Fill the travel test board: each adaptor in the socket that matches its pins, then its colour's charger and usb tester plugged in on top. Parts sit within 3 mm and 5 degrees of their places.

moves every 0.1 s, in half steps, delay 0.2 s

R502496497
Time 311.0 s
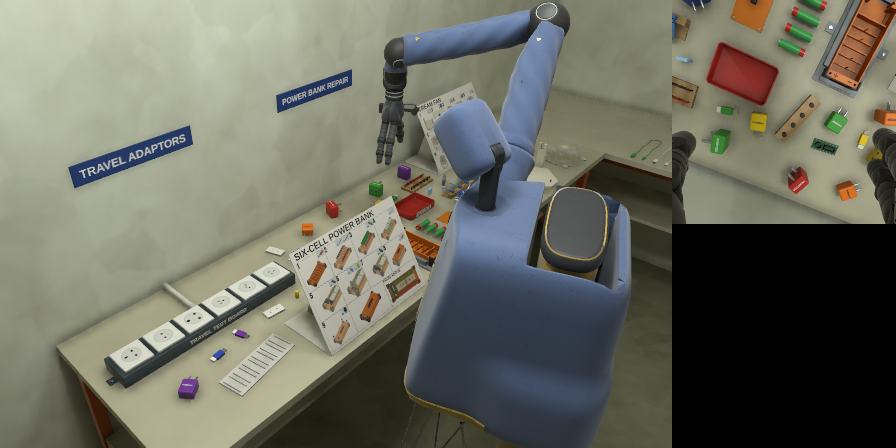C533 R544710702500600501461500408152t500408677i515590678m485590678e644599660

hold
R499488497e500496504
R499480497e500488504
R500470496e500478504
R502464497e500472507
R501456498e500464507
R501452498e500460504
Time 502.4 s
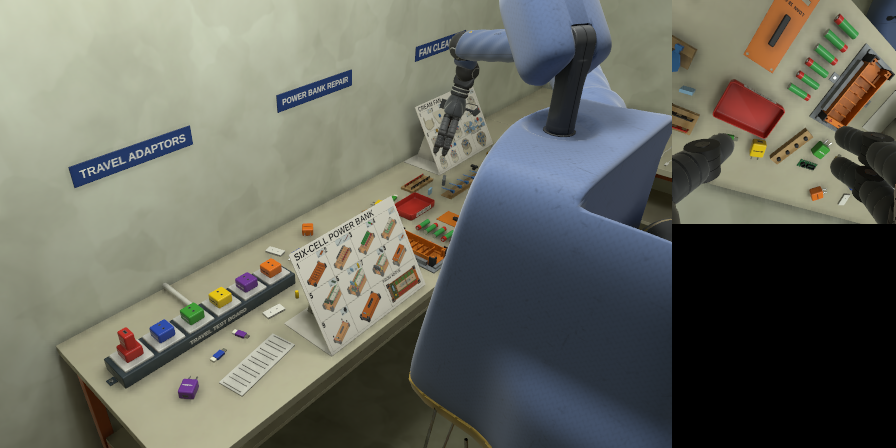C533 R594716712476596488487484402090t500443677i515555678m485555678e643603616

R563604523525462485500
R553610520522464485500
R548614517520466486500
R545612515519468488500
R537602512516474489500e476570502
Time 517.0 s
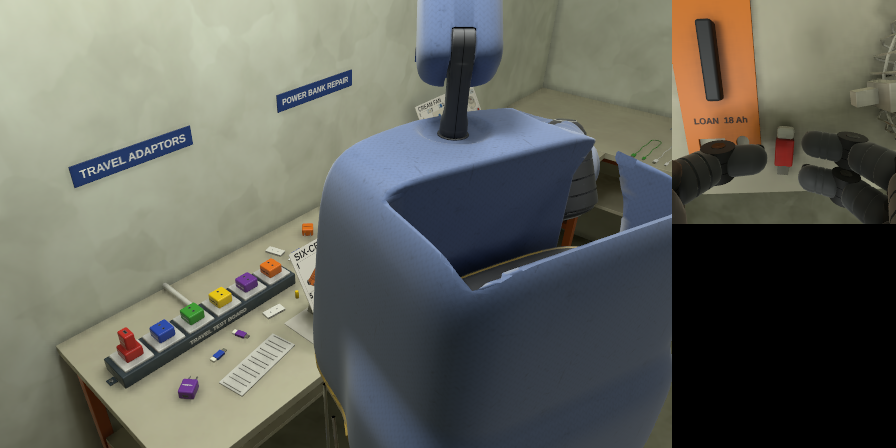C533 R635774692500600500577500564026t500475658i515523660m485523660e641655588

hold
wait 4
R498494492
hold
hold
hold
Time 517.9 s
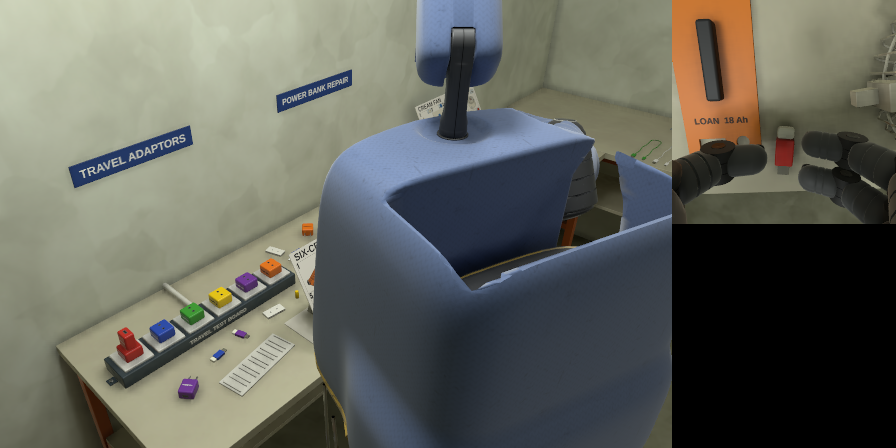C533 R635774692500600500576500564026t500475658i515523660m485523660e641655587

R498496496
R499500495
R499506495
R500508493
R499508495
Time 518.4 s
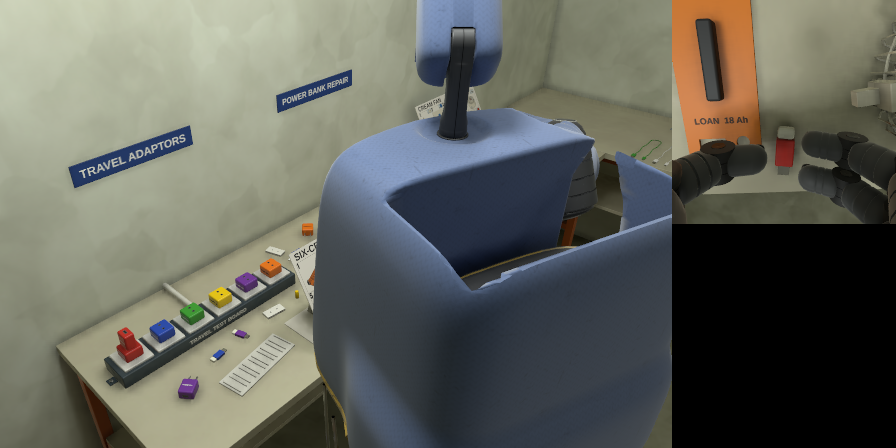C533 R636775692500600500576500564026t500475658i515523660m485523660e640655588

R499506495
R497506494501500498500
R500506493
R500506493
R499506495
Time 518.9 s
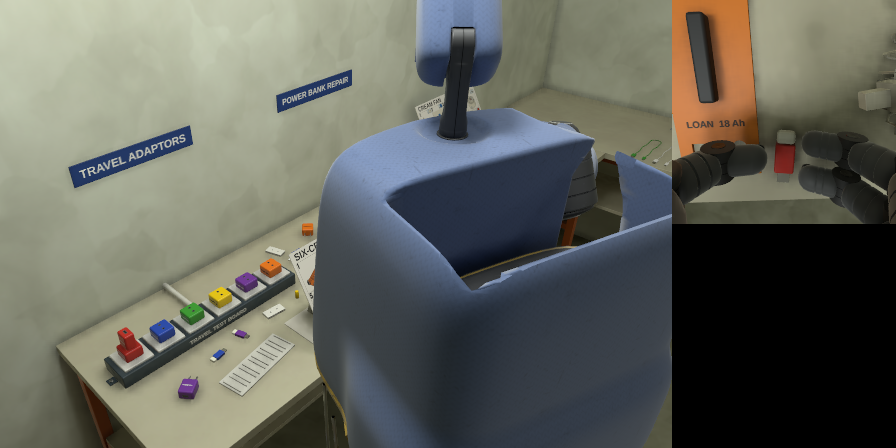C533 R636778692500600500576500565026t500475658i515523660m485523660e638657588

R499508495
R498508492
R498506492
R498506492
R497504494
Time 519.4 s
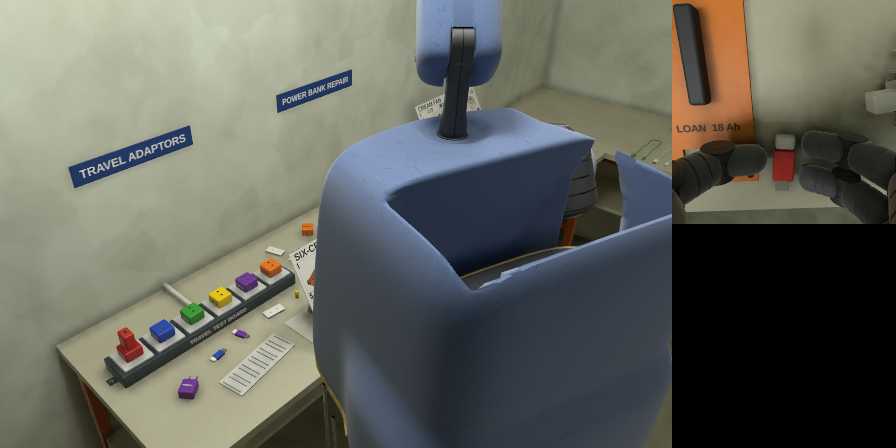C533 R636781692500600500576500564026t500475658i515523660m485523660e636659588

R497502494
Rt500500501
hold
Rt500499502
R500496493
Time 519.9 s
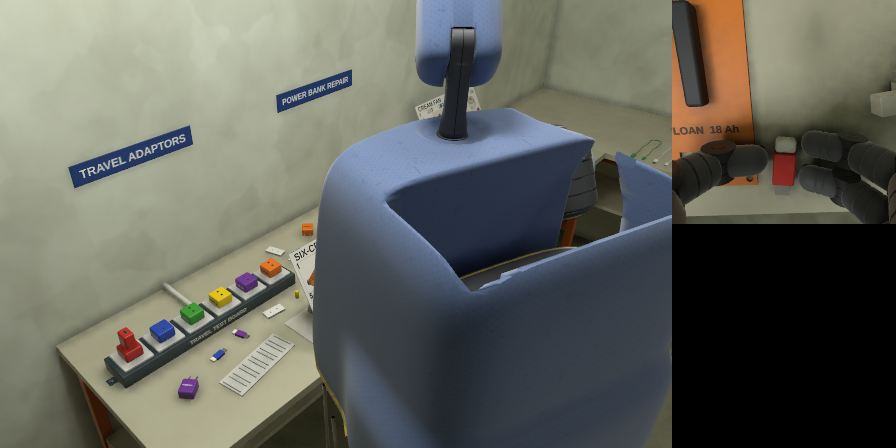C533 R636782692500600500576500565025t500476657i515523660m485523660e634659589

hold
Rt500499502
hold
Rt500499502
hold
Rt500504501i500495500m500495500
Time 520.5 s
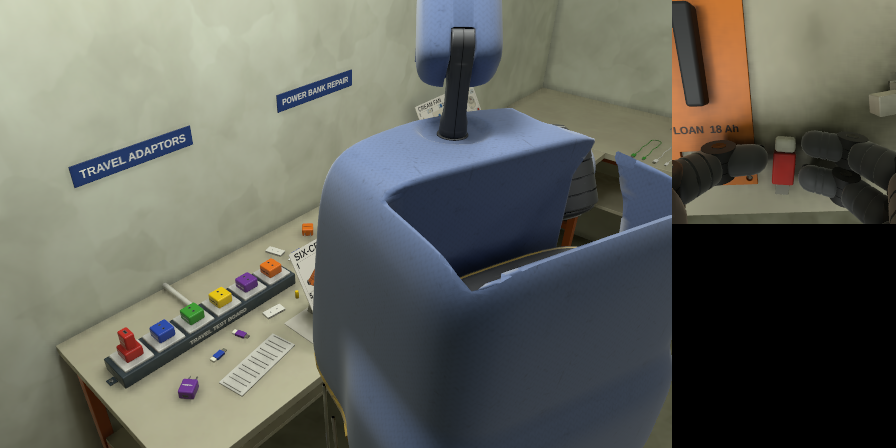C533 R636782692500600500576500565025t500476659i515523660m485523660e635659589

Rt500504500
Rt500504500i500495500m500495500
Rt500503500i500495500m500495500
Rt500503500i500495500m500495500
Rt500498500i500499500m500499500
Rt500503497i500496497m500496497
Rt500509494i500493495m500492495
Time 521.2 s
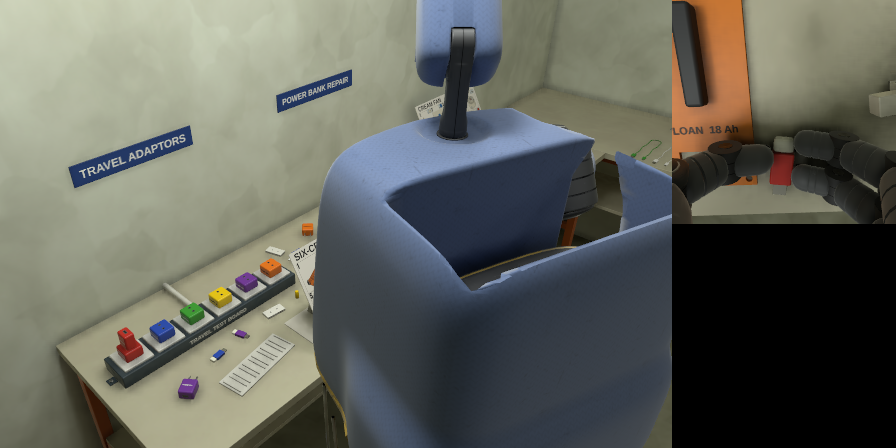C533 R636782692500600500576500565015t500479658i515517660m485517661e635659589

R497496494t500513493i500490494m500490494
Ri500491496
Rt500513494i500490496m500489495
hold
hold
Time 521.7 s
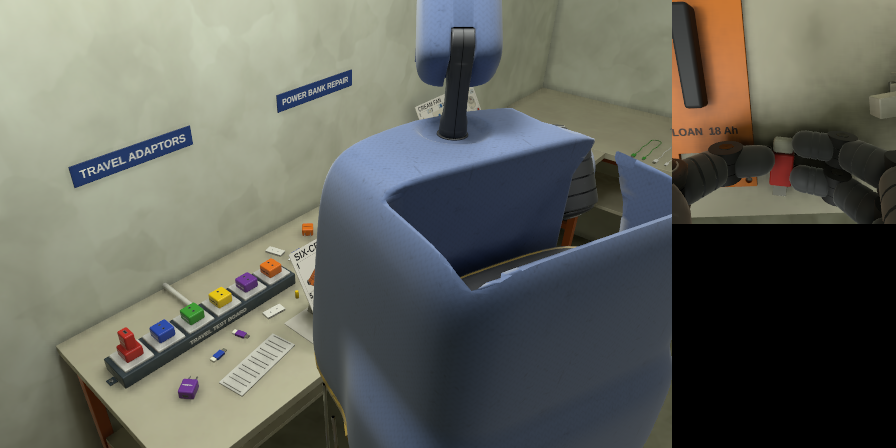C533 R636782692500600500576500564012t500481658i515515659m485516659e635659589

R500474493500498500500i500489495m500488495
R498452492500490500500
R496428486500462500500
R492416482499432502500
R493412477499410502500
R490416473499398502500t500514491
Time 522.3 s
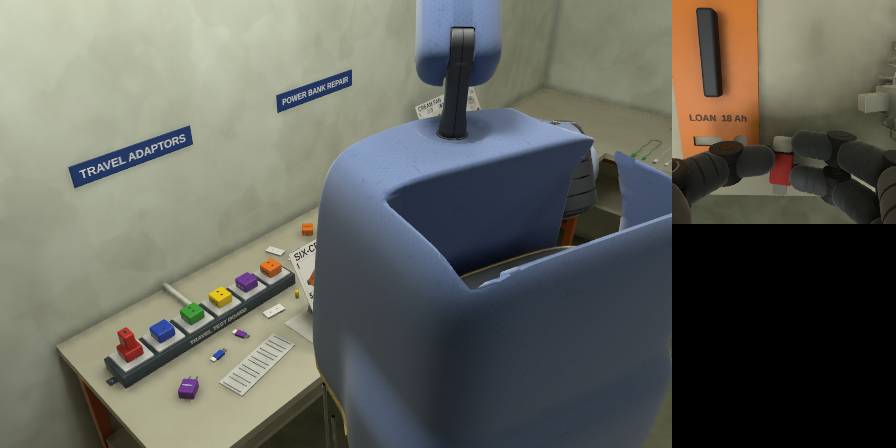C533 R635772691501600500563499577011t500481659i515514659m485515660e646652586

R490424473499394502500
R489428475499392502500e524452498
R489434475499392502500
R489434475497392501500
R492438474497392501500i500491496
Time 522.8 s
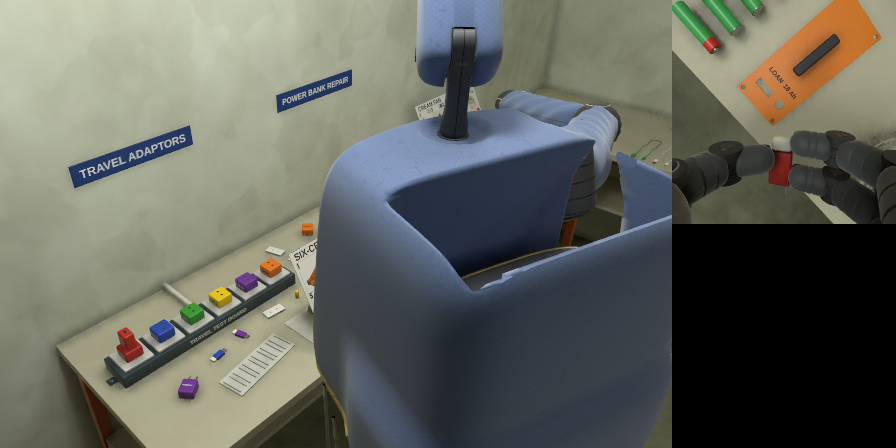C533 R633751685500600501466499594011t500481659i515514659m485515660e660638581

R491438476497390501500
R493440477499390502500
R489442475499390502500
R491444476499392502500e507468500
R491446476497392501500e502468501
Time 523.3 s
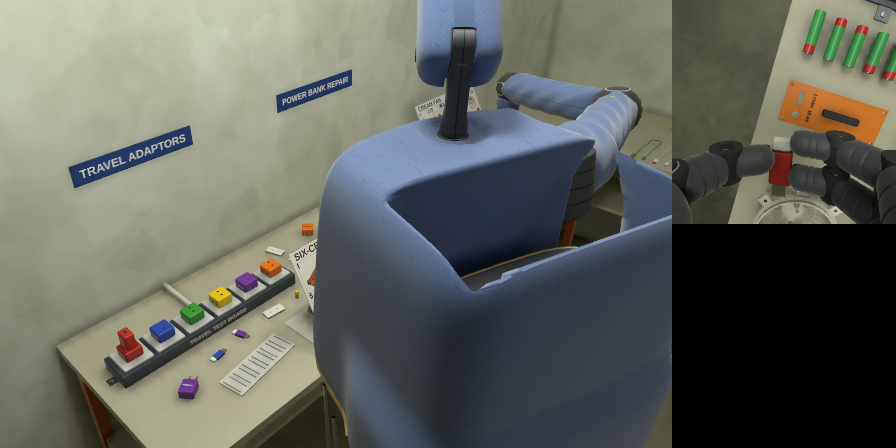C533 R631737679499600500405499532011t500481659i515514659m485515660e667629578

R490446473498390499500e504472500
R489446471500390500500e511476497
R489448471499392502500e509470496
R488448470499392502500
R489450468500392500500
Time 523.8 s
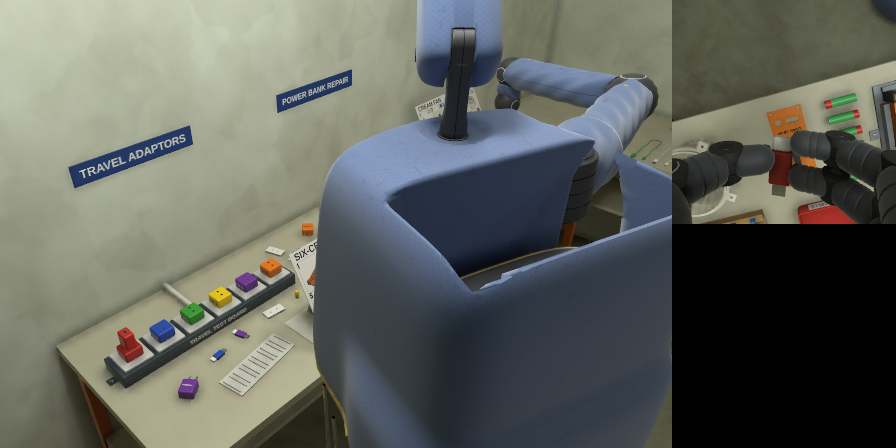C533 R629723672500600500428500430011t500481659i515514659m485515660e673620575

R488454465500390500500
R486452464497390501500e507448492
R487452462497390501500e507444492
R485450459499384502500e513452486
R483450453499386502500e515456483
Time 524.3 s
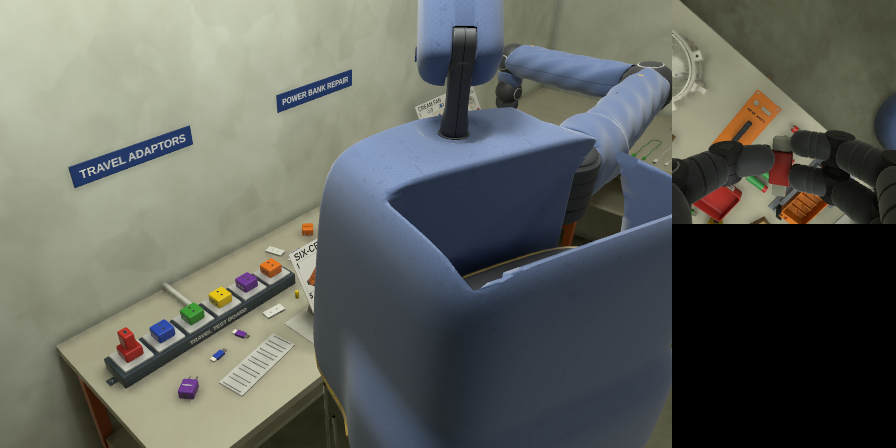C533 R626711664500600500517500401011t500481659i515514659m485515660e677610571

R484456451498392499500e511462485
R483454453500392500500e511468485
R481456449499392502500e517468480
R481458445497392501500e514466480
R479456441497396501500e511462481
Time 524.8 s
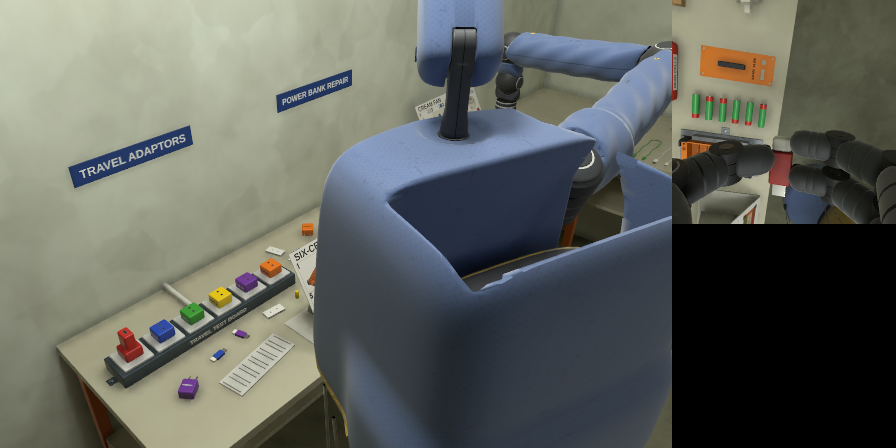C533 R623701654500600501589500454011t500481659i515514659m485515660e683600564

R478456438497398501500e513462478
R478454438499406502500e514462476
R478454438500416500500e514466476
R480458444498436499500t500515490i500492497m500490495e509466480
R483464450497460501500e505468484
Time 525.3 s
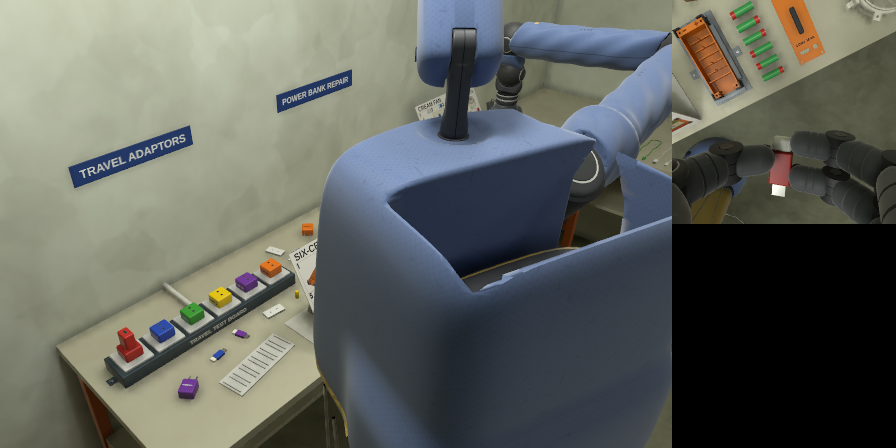C533 R617690639500600501591500542011t500481659i515514659m485515660e689590557

R487474467497480501500e501476491
R493486484
hold
hold
hold
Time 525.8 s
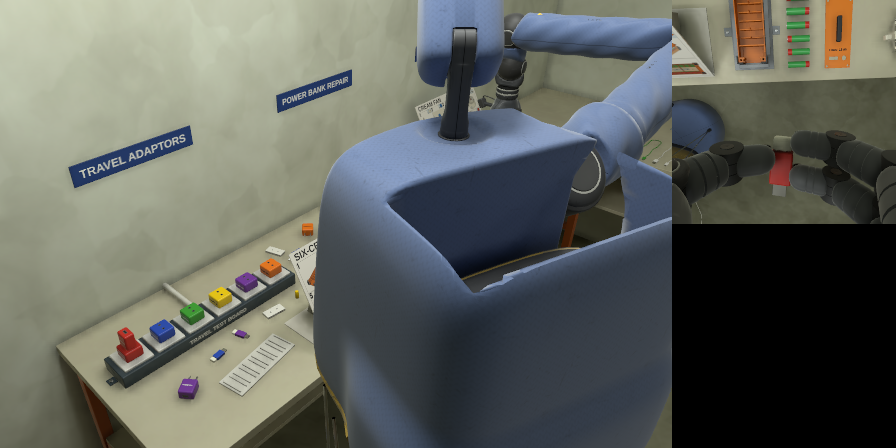C533 R614684630500600500576500565011t500481659i515514660m485515660e689585554

hold
B500500501
B500499506
B499497515
B499494525
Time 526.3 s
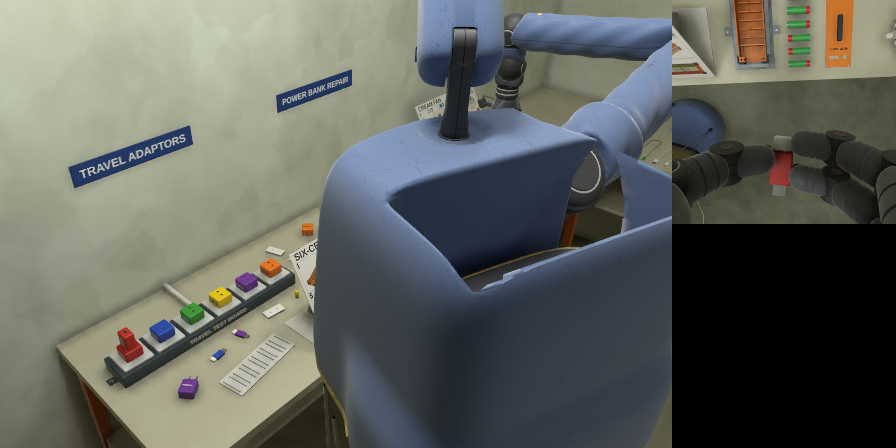C533 R612684631500600500576500565011t500481659i515514660m485515660e689585556

B499492534
B498491543
R499498497 B498489551
B498487559
B498486566
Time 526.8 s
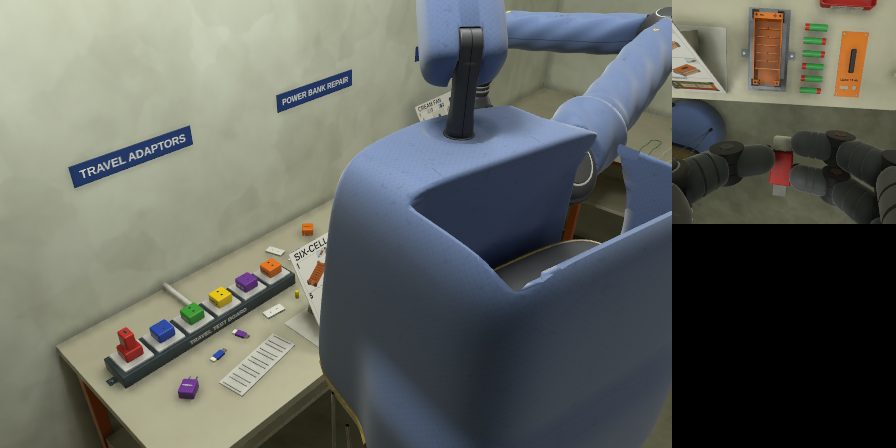C533 R585684641500600500565500576011t500481659i515514660m485515660e673585575

B497485571
B497484577
B497483581
B498482582
B498482583
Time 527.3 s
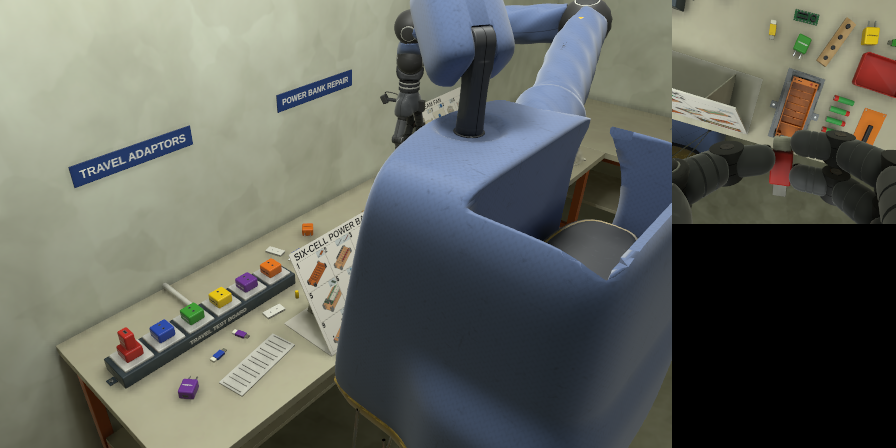C533 R531684647500600500542500591011t500481659i515514660m485515660e636585607

B497482583
B497482583
B498482581
B498483578
B497485574
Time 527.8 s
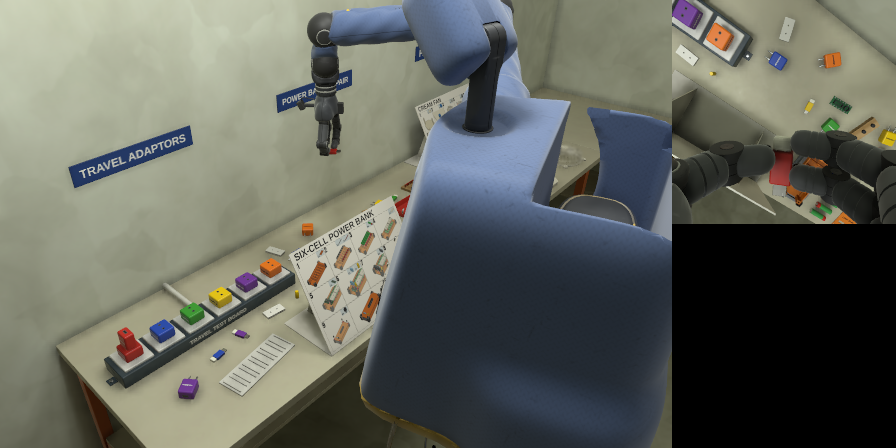C533 R479684639500600500516500599011t500481659i515514660m485515660e585585631

B497486567
B498487560
B498488554
B498491545
B499492537
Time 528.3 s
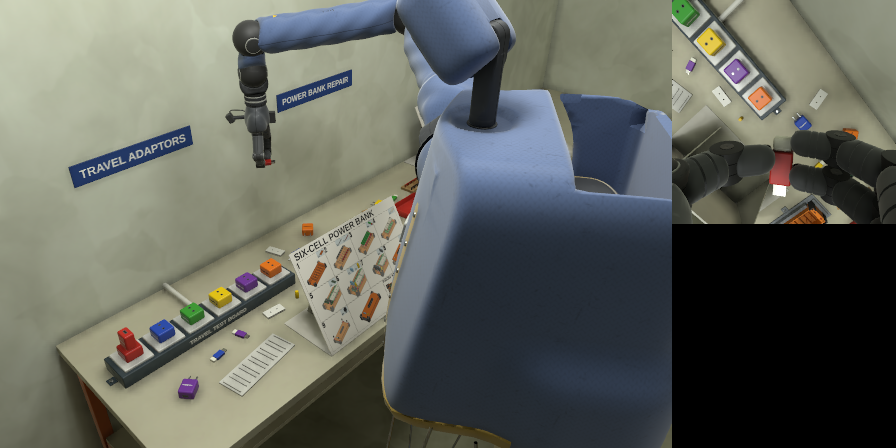C533 R434684619500600500490500600011t500481659i515514660m485515660e542585637

B499494527
B499496518
hold
hold
hold
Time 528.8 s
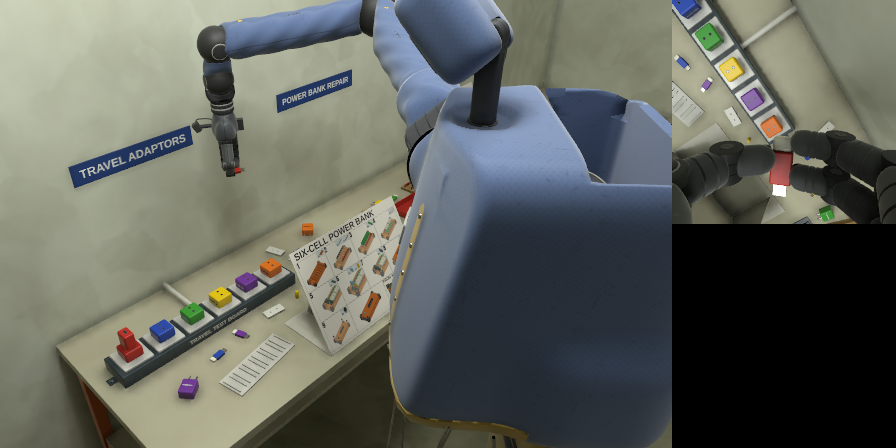C533 R422685611500600500483500599011t500481659i515514660m485515660e525585637

hold
hold
R489502480
R475506460500502500500
R459508436498512503500
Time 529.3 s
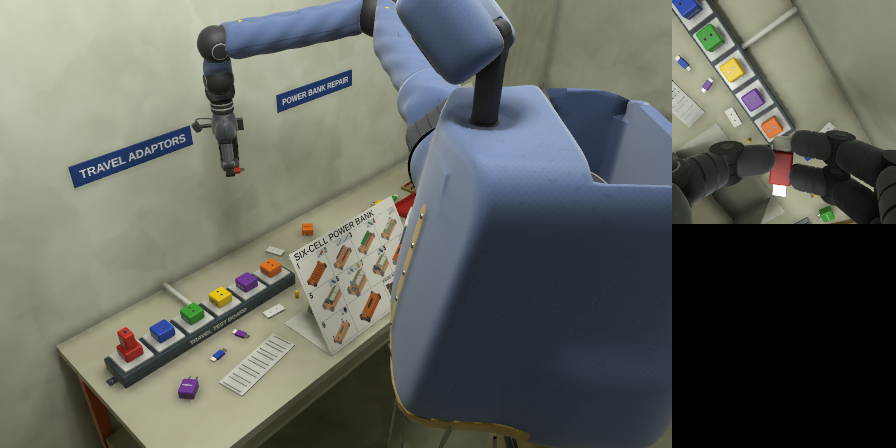C533 R421685610500600500483500599011t500481659i515514660m485515660e524584637

R447512420494526506500e447484483
R439516406490542508500e441490482
R434518399485556510500e445498484
R434518399481568509500
R437518403478576510500
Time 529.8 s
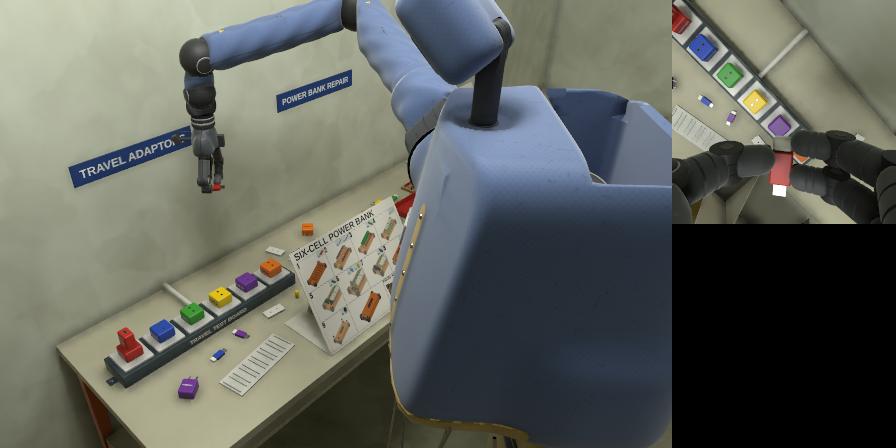C533 R407689589495600495512506599011t500481659i515514660m485515660e509579632

R440518409473582510500
R445516417468586507500e488536505
R451516425463588504500e496540507
R455514427461590500500e503544511
R459516432457590498500e506552513
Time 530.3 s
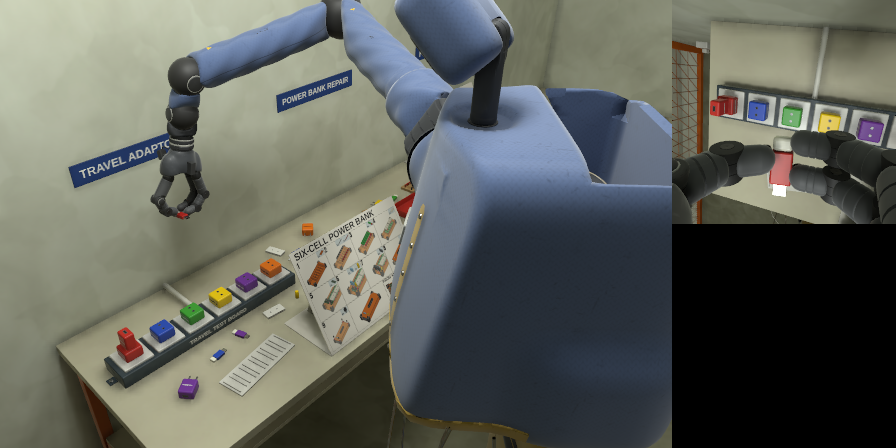C533 R390695564480595478578529555011t500481659i515514660m485515660e502585630

R462516438455590494500e510554515
R463516444449590491500e514554515
R466518448445590487500e515554514
R469520450440590483500e518560513
R472522453438586480500e518560513
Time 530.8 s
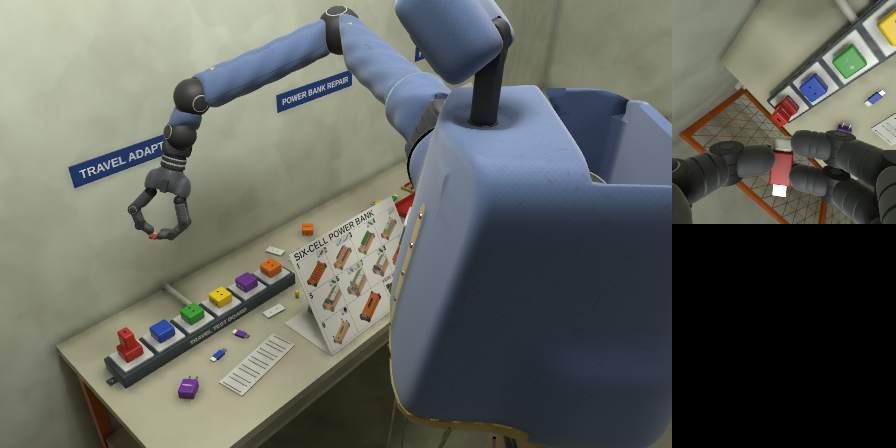C533 R380700550466586463594527477011t500481659i515514660m485515660e502597632

R473522459434582478500e521558515
R477526461432580474500
R479530465429576470500
R480532467424574467500
R482530471422570466500e513556505
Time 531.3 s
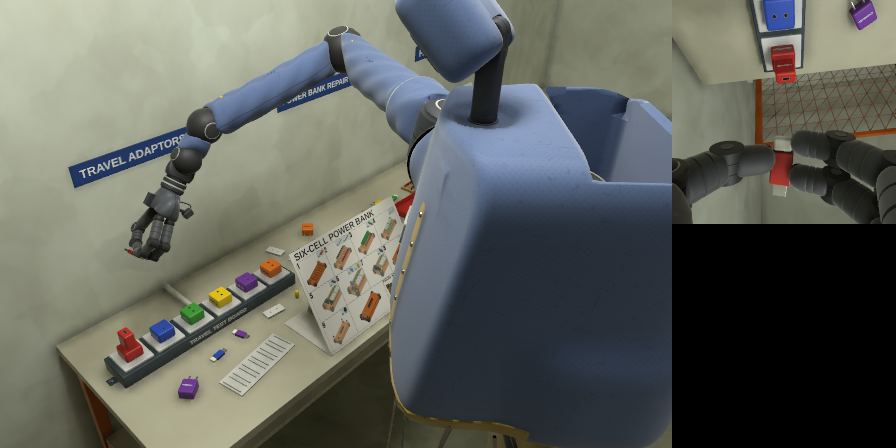C533 R372708537451568446545467417011t500481659i515514660m485515660e504611635

R484532472420566462500
R486534473417560460500
R486536476416556458500
R487536479414550457500e499566495
R487534479412544456500e492566490
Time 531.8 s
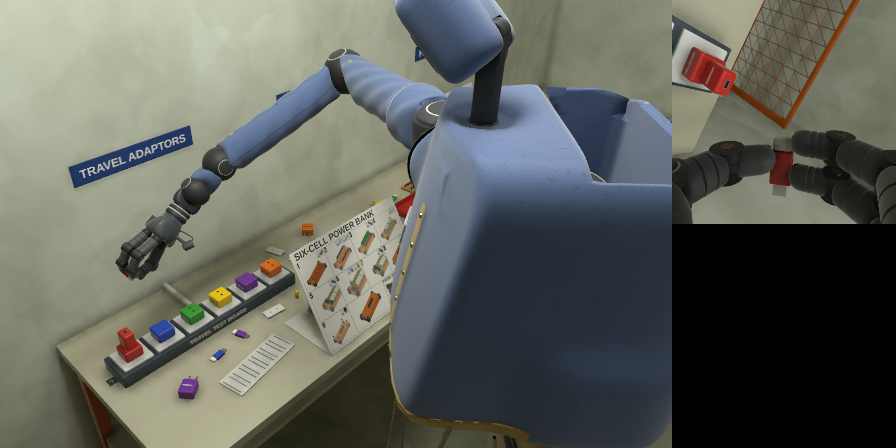C533 R367716531440548436486415449011t500481659i515514660m485515660e505626635

R489536480410540452500e489572487
R490534478409534449500e485578482
R489538480409530449500e483582478
R487540479408524448500e481592473
R489540480408518448500e484598468
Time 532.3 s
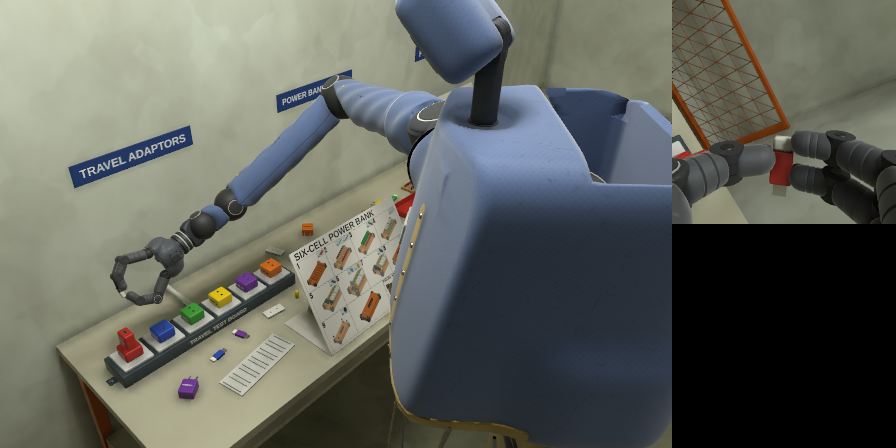C533 R363725525434523429441426531011t500481659i515514660m485515660e501644631

R491542481409514449500e487604462
R495542485425510458500e491592464
R498540492451504473500
R499528497473502487500
R501516498485502494500
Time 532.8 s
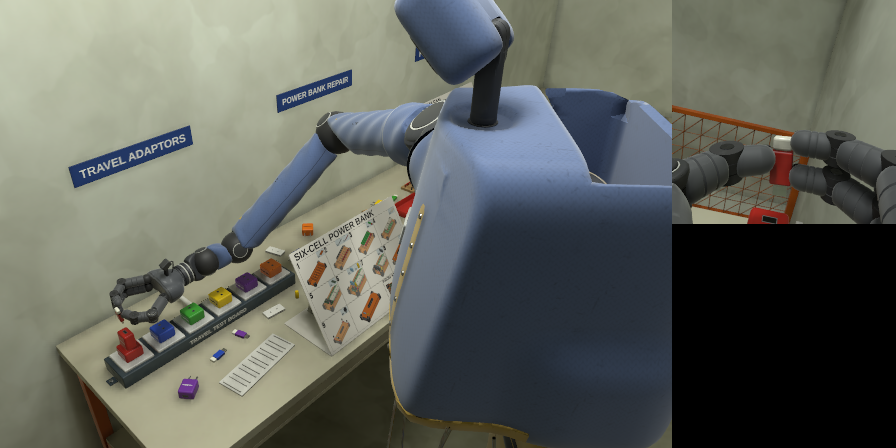C533 R361737521432500427427493568011t500481659i515514660m485515660e498665623

R502506497
R502500497498500499500
hold
hold
R501496498
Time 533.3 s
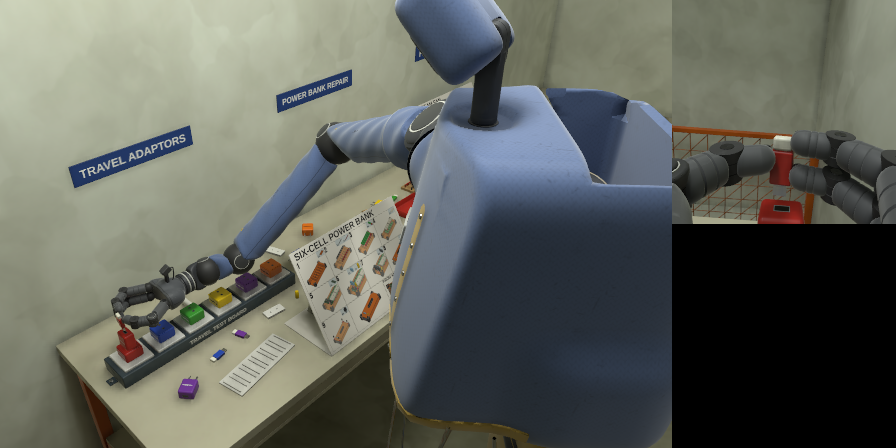C533 R361738521432499427427498568011t500481659i515514660m485515660e498669621

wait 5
R500498500
hold
hold
R502496497
hold
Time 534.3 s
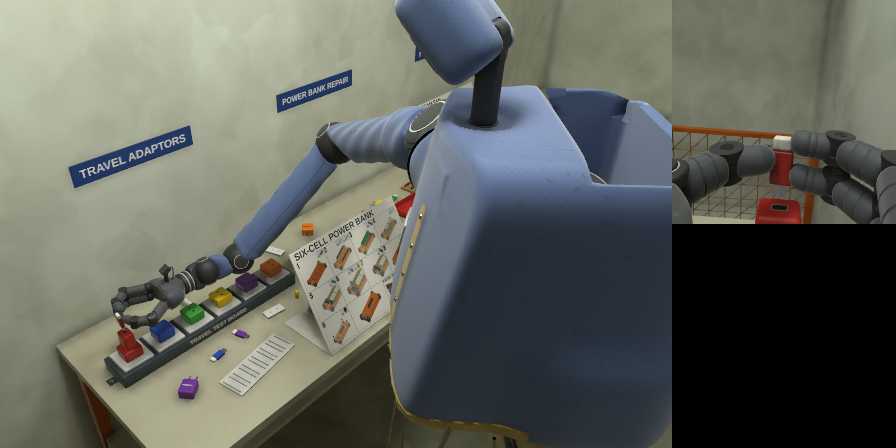C533 R360739521432499427427498568011t500481659i515514660m485515660e498669621

hold
R503500499499498502500
R502506501499496502500
R502508501499494502500
R502506501
R503506499
R504506498
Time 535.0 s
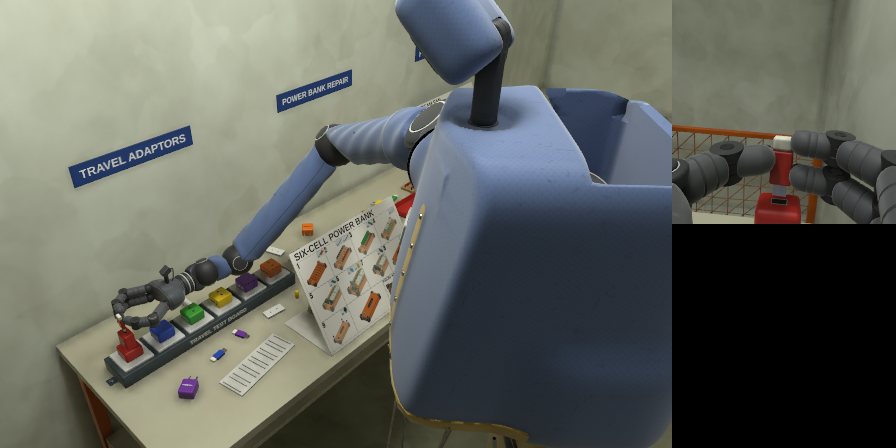C533 R360741522434497425425498566011t500481659i515514660m485515660e497671620

R502502497
R499500497
hold
R500500496
R502502497500500500500
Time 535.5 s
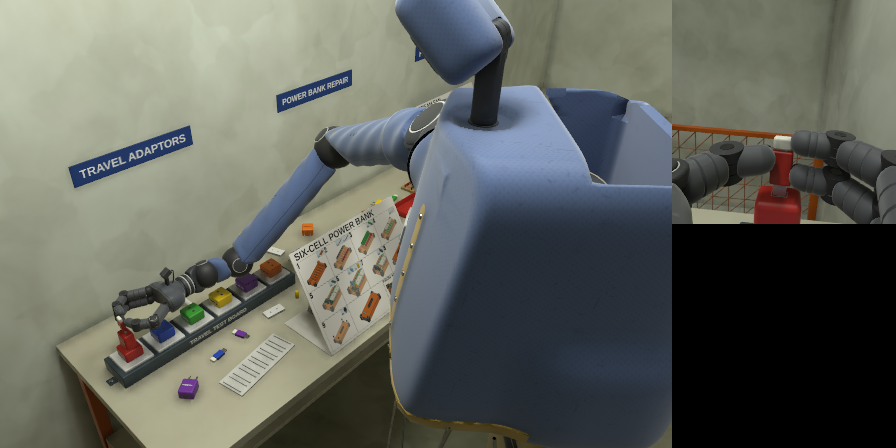C533 R360742522434497425425498566011t500481659i515515660m485515660e497672620

R503502499
hold
R503500499500500500500
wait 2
R503494499
R503490499
R501486498
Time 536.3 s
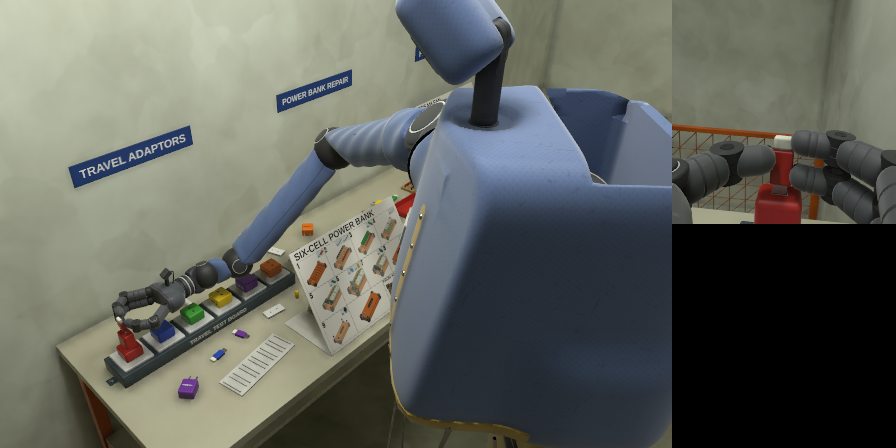C533 R360742522434497425425498566011t500482658i515515661m485516660e497672619

R503486499
R504488498
hold
hold
hold
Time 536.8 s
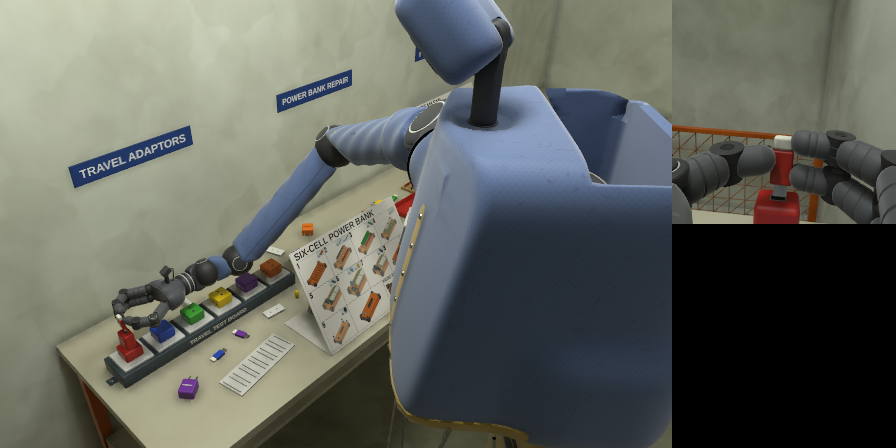C533 R361740522434497425425498566011t500482658i515515661m485516660e498671620

hold
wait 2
R502474497e497486505
R508456491503500499500
R532458470518498497500
R561476448537498492500
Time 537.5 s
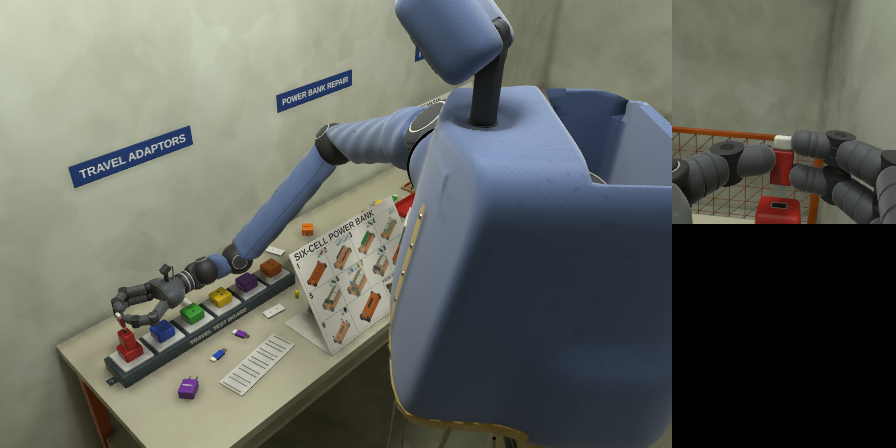C533 R361736522434498425425498566011t500482658i515515661m485516660e498668622

R577494432555496488500
R585510422568490487500e503414527
R581520425575484483500e478416515
R574526430578480481500
R569534434579474477500
